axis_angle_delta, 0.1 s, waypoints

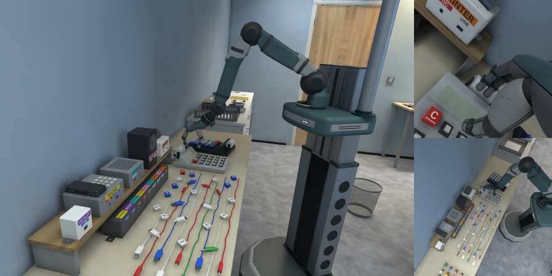R 530 -248 906, 3 -1 -100, 87 -49 3, 48, tips 15 15 124, 24 78 125, 6 78 125. Base. Camera 846 963 1373, -29 -90 -32, -96 29 5

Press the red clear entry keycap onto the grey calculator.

position: 3.0 4.5 -0.7; rotation: 0.00 0.00 1.00 6.0; gripper: 4.8; thumb: 0.0 0.0 0.0; index: 0.0 0.0 0.0; middle: 0.0 0.1 0.0
base: 0.0 0.0 0.0
